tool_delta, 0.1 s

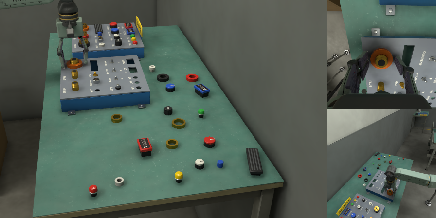R -311 592 1292, 0 100 0, 98 0 21, 66. Base. Camera 664, 0 52 85, 100 -1 0

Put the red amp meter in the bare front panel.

R500500477500500500500
